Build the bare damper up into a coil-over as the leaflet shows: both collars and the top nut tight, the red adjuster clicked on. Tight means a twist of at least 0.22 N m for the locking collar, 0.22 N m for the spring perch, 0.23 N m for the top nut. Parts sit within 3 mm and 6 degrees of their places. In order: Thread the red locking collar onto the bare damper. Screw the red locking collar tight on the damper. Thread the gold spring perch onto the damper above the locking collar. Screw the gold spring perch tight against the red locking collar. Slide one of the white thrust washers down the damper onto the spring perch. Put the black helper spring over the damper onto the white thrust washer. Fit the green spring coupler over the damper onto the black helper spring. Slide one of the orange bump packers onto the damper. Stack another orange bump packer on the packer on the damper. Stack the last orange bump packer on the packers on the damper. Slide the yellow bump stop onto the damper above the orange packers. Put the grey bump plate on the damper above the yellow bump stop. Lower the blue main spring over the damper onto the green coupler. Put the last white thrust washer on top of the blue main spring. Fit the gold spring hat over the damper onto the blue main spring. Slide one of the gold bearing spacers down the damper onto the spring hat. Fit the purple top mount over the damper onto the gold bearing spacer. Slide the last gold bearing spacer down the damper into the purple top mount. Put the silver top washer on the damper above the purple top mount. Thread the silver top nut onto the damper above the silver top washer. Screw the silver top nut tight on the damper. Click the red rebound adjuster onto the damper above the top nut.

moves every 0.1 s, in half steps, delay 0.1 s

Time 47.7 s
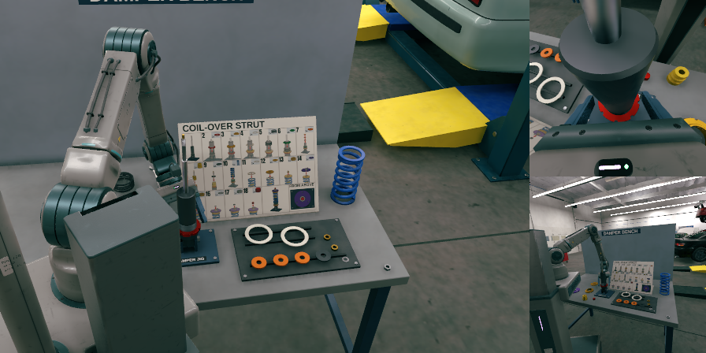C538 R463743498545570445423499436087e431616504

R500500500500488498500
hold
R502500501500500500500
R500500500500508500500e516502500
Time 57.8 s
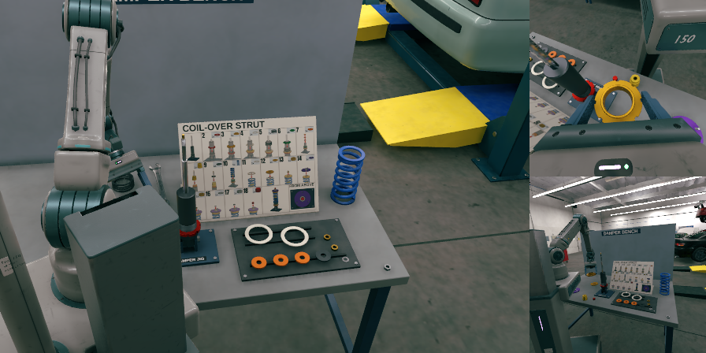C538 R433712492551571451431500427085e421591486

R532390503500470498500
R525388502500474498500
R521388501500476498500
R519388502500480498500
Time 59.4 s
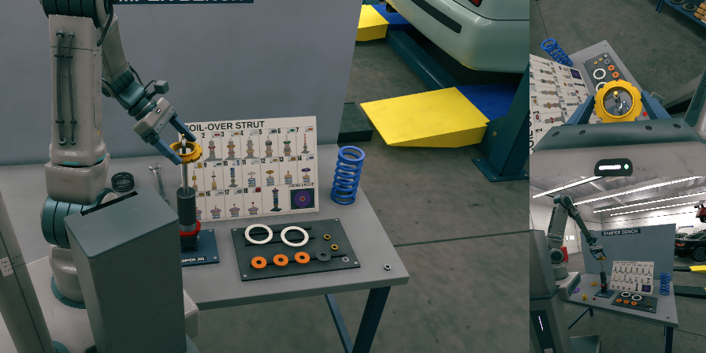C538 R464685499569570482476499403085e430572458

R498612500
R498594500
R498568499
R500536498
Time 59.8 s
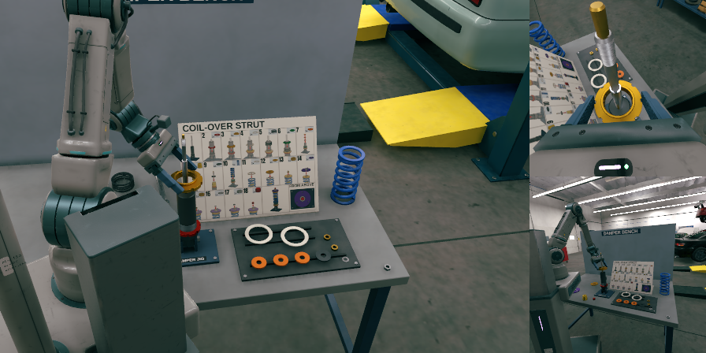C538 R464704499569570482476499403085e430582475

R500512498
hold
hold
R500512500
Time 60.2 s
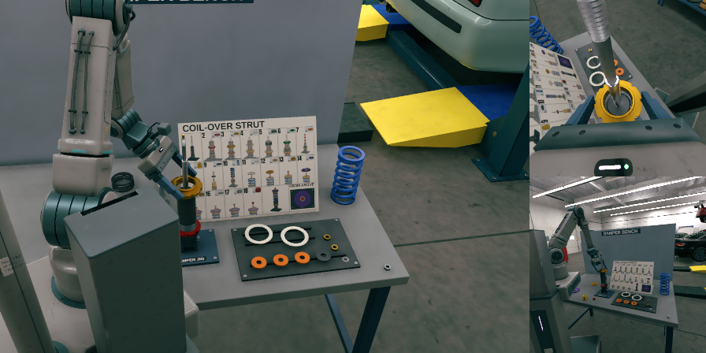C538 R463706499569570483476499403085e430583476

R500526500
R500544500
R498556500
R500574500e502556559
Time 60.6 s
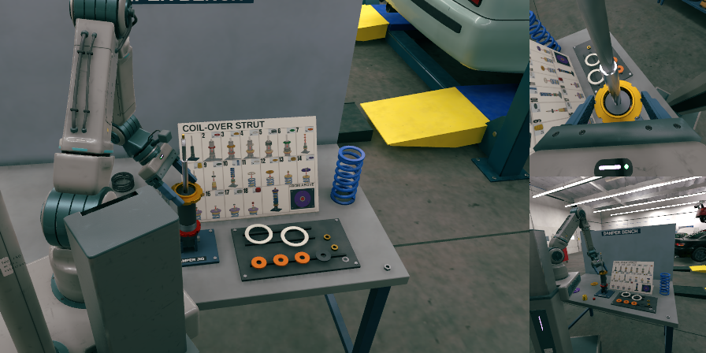C538 R464714499569570483476499403085e429588483

R500586500
R500590500
R498584500
R498564500
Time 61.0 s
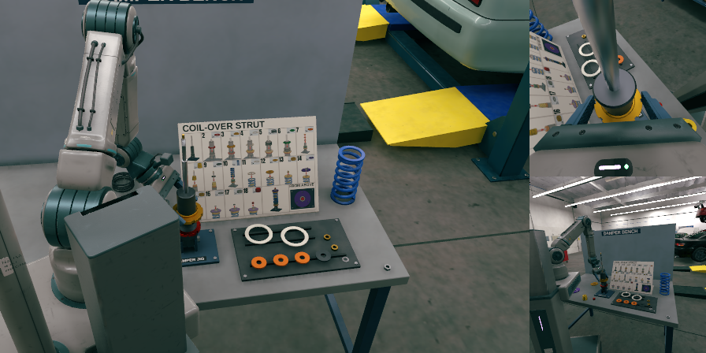C538 R464730499569570482476499403085e429600494

R500540500
R500516500500500502500
hold
R500500500
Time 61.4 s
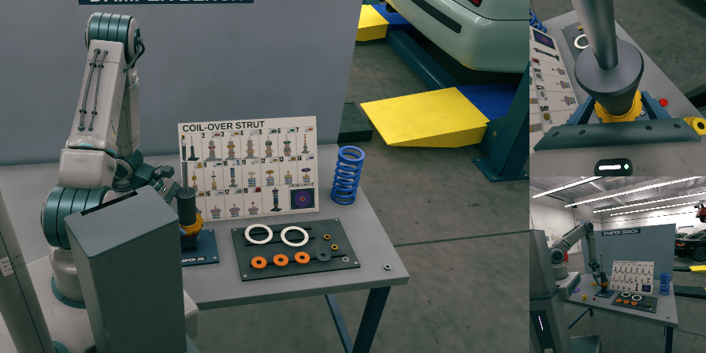C538 R464738499569570483476499403085e428608500

hold
R500500500500502500500
R500500498500516500500
R500500498500532500500
R499500496500550500500e547512505
R497500497500562500500
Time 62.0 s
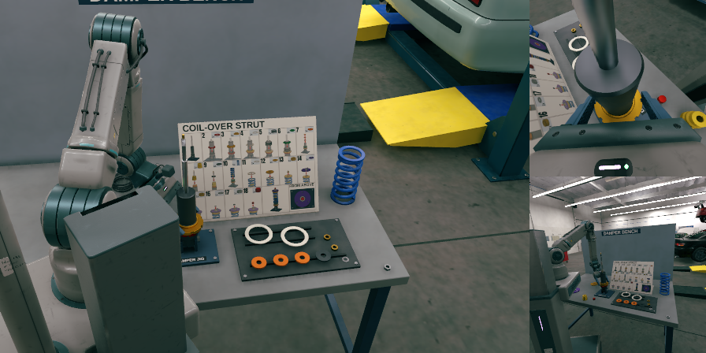C538 R464738498566570475465499406085e430609500

R497500497500568500500
R497500497500570500500
R497500497500572500500
R495500497500572502500e567524496
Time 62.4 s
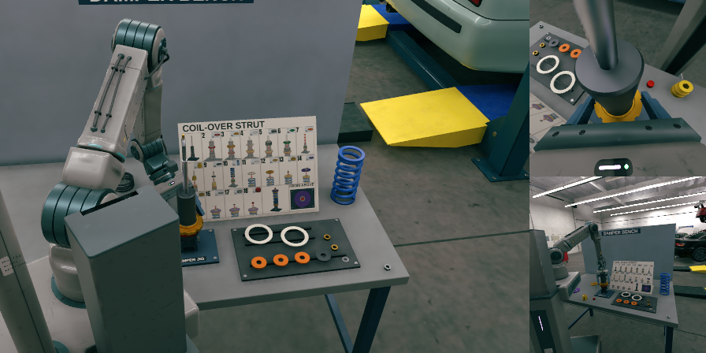C538 R463738498544570444422500438085e445614501

R496500499500572502500
R496500499500572500500
R496500499500572500500
R496500501500572500500
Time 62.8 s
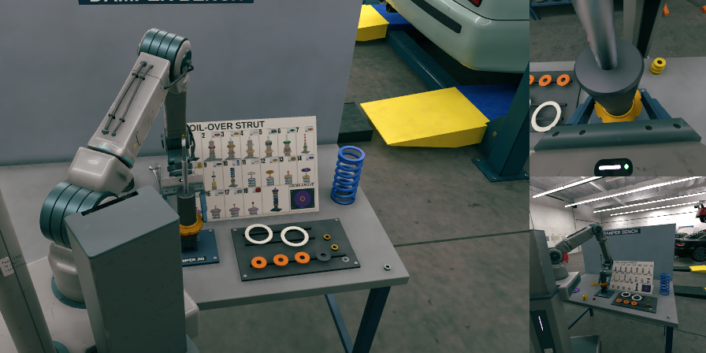C538 R462738497514570430402500479085e455617499

R494500501500572500500e566510476
R494500501500570500500
R495500503500572500500
R495500503500572500500
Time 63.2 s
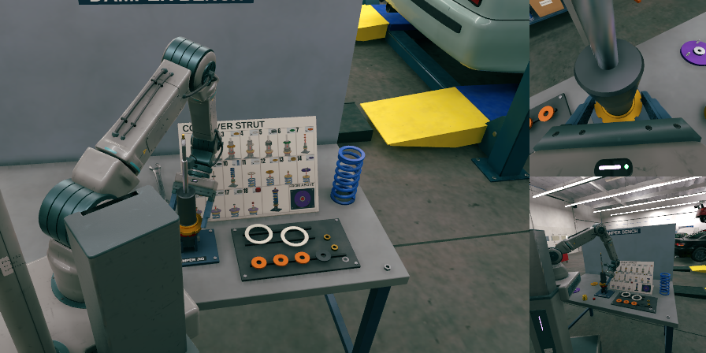C538 R461738497474570434407500537085e471619493

R497500503500572500500
R497500503500572500500
R497500505500572500500
R497500505500570500500e552486444
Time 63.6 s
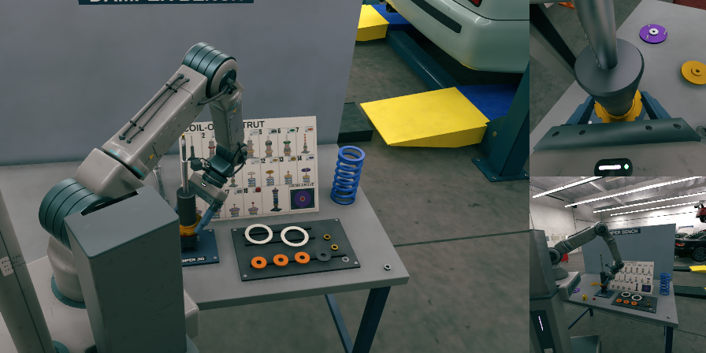C538 R460738498444570456439500579085e482617484

R497500505502570500500
R497500505500572500500
R499500506500572500500
R499500506500572500500
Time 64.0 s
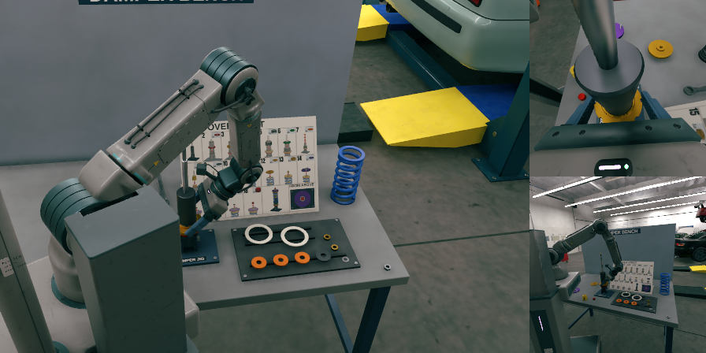C538 R460738499430570486480501598085e489615475

R499500506500570500500
R501498506500570500500
R501498506500566500500
R501498504500562500500e554514401
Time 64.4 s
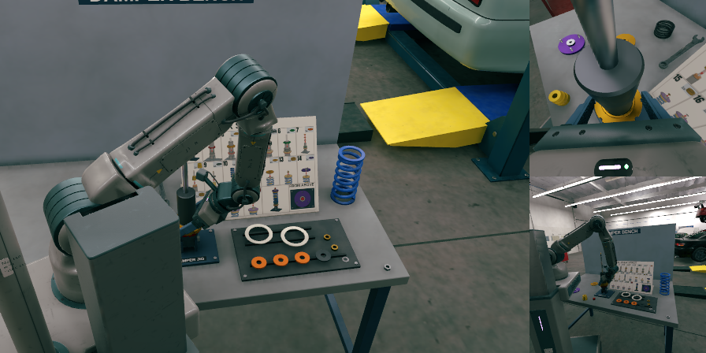C538 R460738500434571526538501592085e501612456

R501500504502548501500
R501498504502534501500
R500498502500516500500
R500498502500506500500
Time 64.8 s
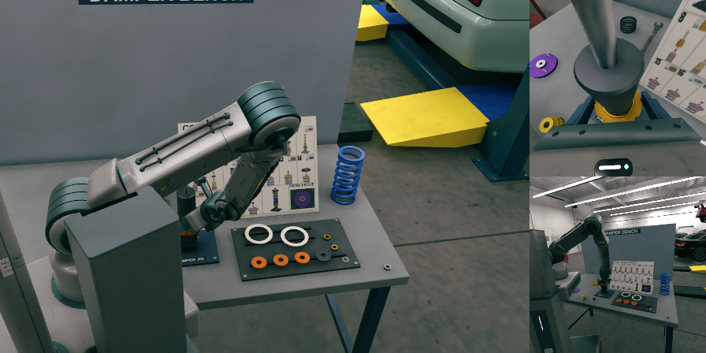C538 R460738501445570545564501577085e508616441

hold
hold
R500500500
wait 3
R500500500500500500516
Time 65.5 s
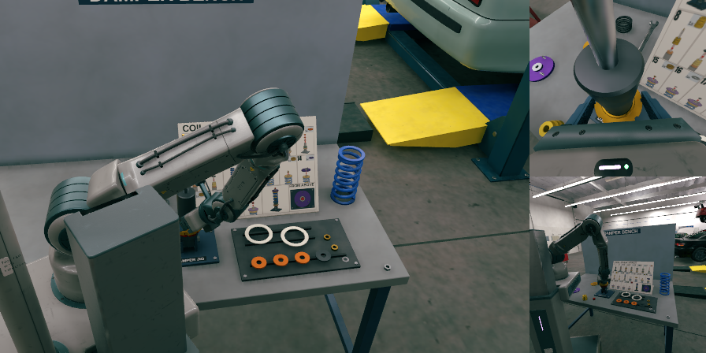C538 R460738501446571546566501575084e509617439

hold
hold
hold
R500500500500498500500
R498500500502486500500
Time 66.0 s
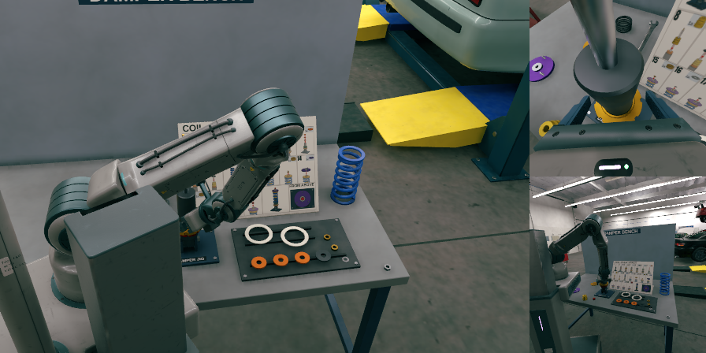C538 R460738501446571546566501575100e509617440

R498500500502468500500
R498500499500448500500
R498500499498432500500
R497502495498420500500
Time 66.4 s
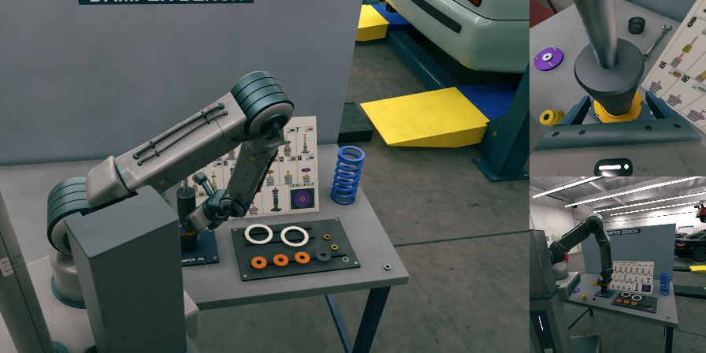C538 R460738500438570535549500587100e503613452

R499502494500414500500
R499502494500414500500
R501502494500414498500
R501502494500412498500e447522572
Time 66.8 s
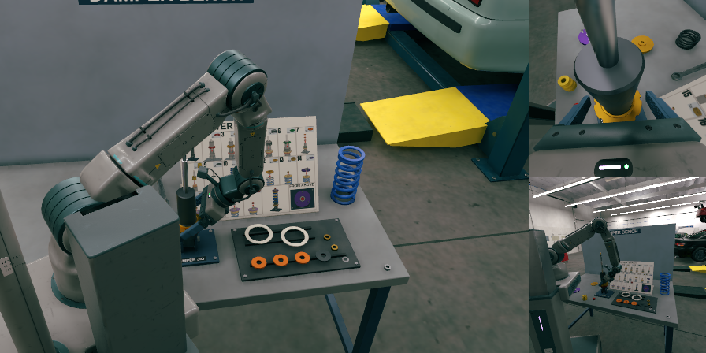C538 R460738499430570489484500599100e489615476

R501502496500412500500
R501502496500412500500
R501502496500412500500
R503502495500412498500
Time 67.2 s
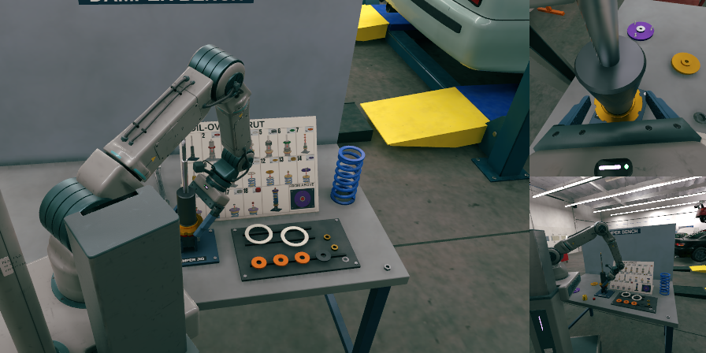C538 R460739498446570454434500576100e480618486

R503502497500412498500
R503502497500412500500e431502539
R504502499500412500500
R504502499500412500500
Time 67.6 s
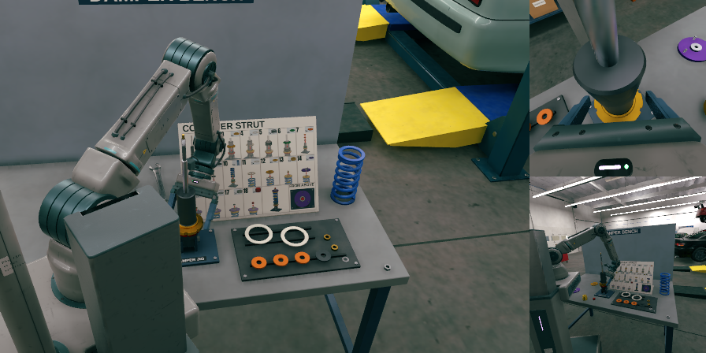C538 R461739497484570431402500522100e465619496

R504502501500414500500
R504500501500414500500e427482513
R504500501500412498500
R502500501500412498500
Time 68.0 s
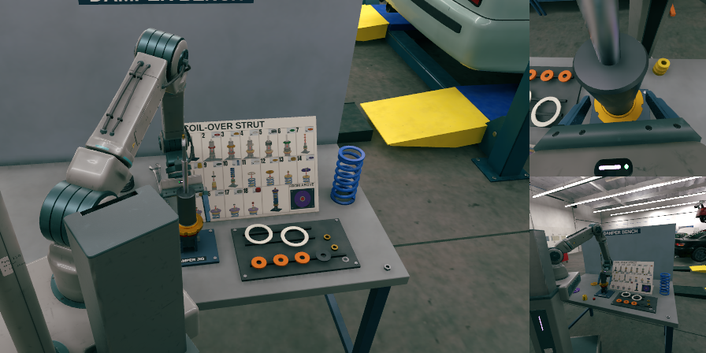C538 R463739497533571437412499453100e446615501

R501500504500414500500e424476502
R503502503500414500500
R503502503500414500500e425480495
R499502504500418500500
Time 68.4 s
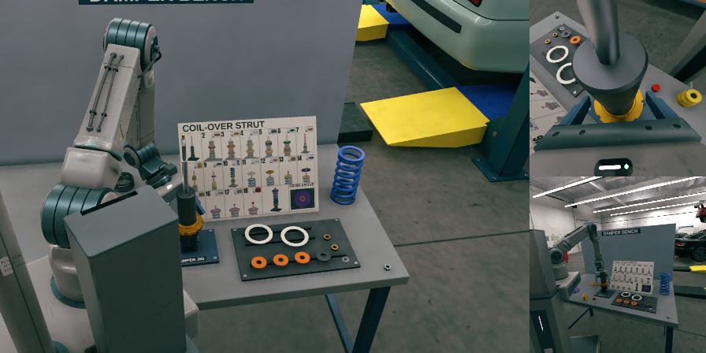C538 R464740498564570468456499410100e430611501

R501500504500426500500
R501500504502442500500
R499500502500458500476e483500498
R499500502500476500500
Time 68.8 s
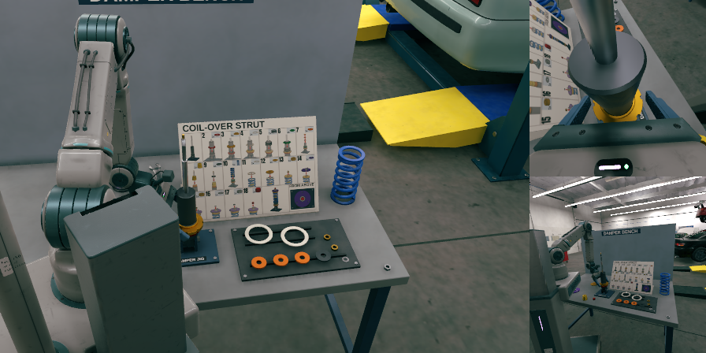C538 R464740499571571502503499400100e421609500

hold
hold
R502500500500502500500
R502500500500514500500
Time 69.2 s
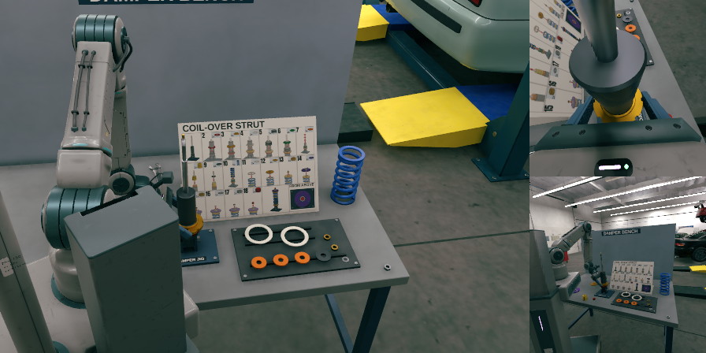C538 R464740499570571507511499401084e421609500

R501500498500530500490
R501500498502548500500
R501500496500562500500
R501500496500570500500e557510507
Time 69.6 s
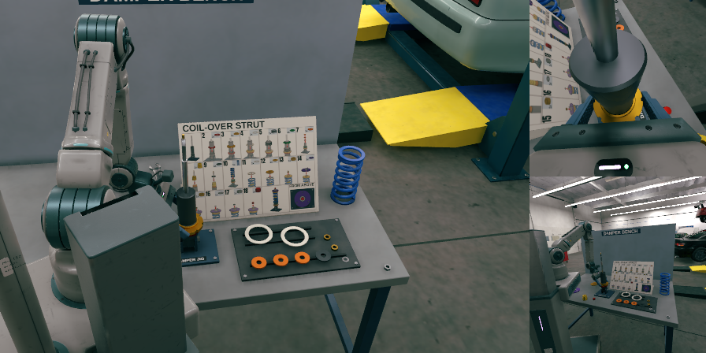C538 R464740499570571493491499400084e422609500

R499500496500574500500
R499500496502574500500
R499500496502574500500
R499500496500574500500
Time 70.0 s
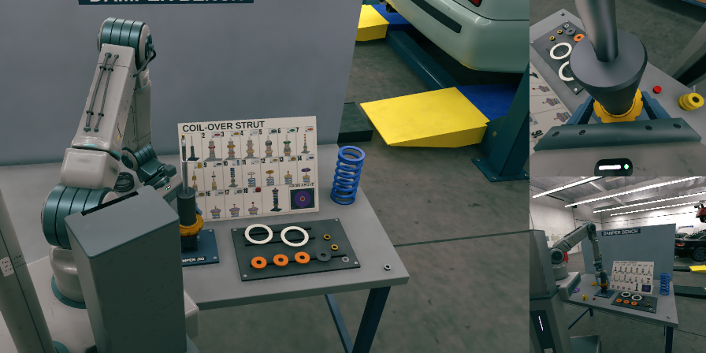C538 R463740498557570458442499418084e435612501

R497500497500574500500e572522499
R497500497500574500500
R497500497500574500500
R496500499500574500500
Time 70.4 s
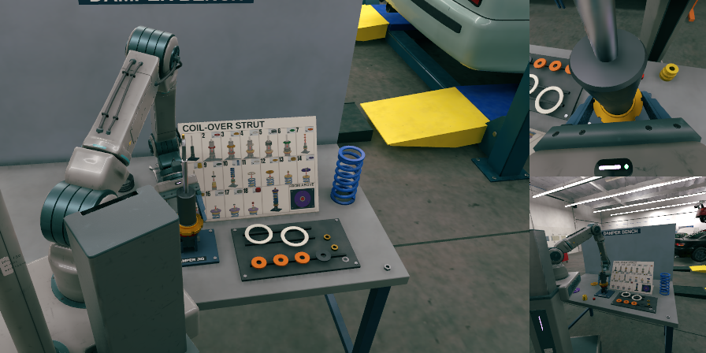C538 R462740497524570433406499465084e452618501

R496500499500574500500
R496500499500574500500
R496500499500574500500e570510473
R496500501500574500500
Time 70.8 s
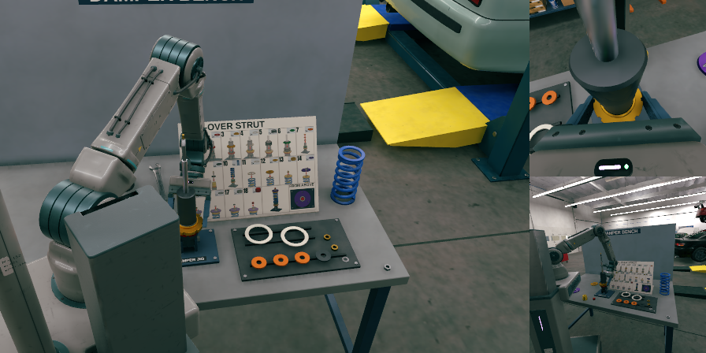C538 R461740497487570430402500518084e465620497

R496500501500576500500
R494500501500574500500
R497500503500574500500
R497500503500574500500
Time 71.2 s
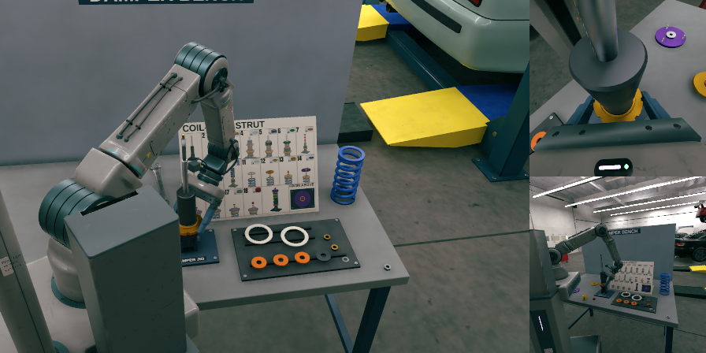C538 R460740498457570443420500560084e475620491

R497500503500574500500
R497500505500574500500e556486441
R497500505500574500500
R497500505500576500500
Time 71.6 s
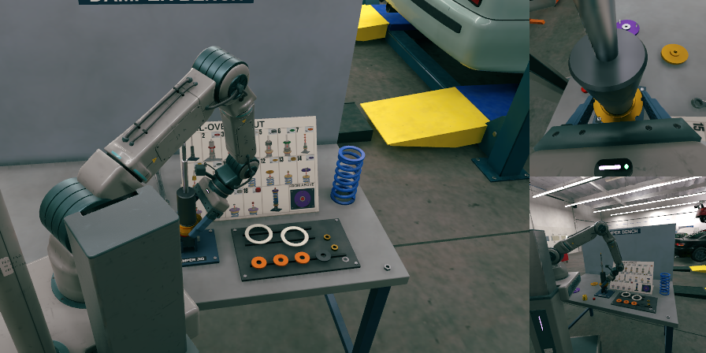C538 R460740499433570478468500595084e488617477

R499500504500574500500
R499500506500574500500
R499500506500574500500
R501500506500570500500
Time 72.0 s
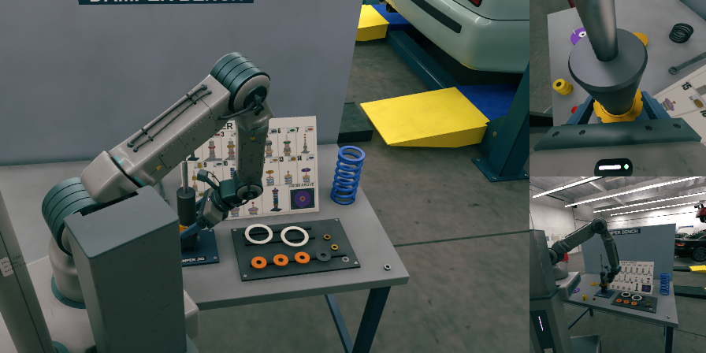C538 R460740499430570511515500599084e495614467

R501500506500564500500
R503500503500552500500e554522401
R503500503500540500500
R502500501500522500500
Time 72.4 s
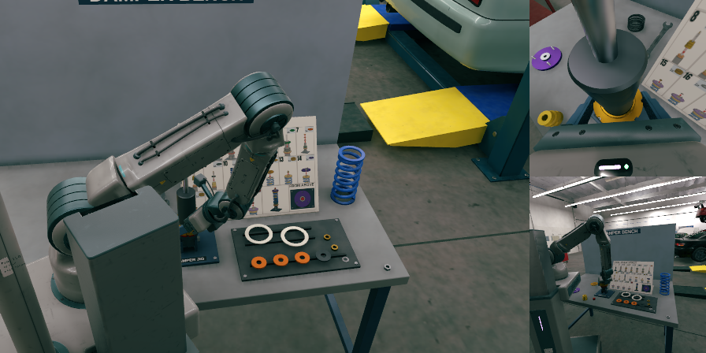C538 R460740501443571543561501579083e509617443

hold
hold
R500500500500500500518
hold
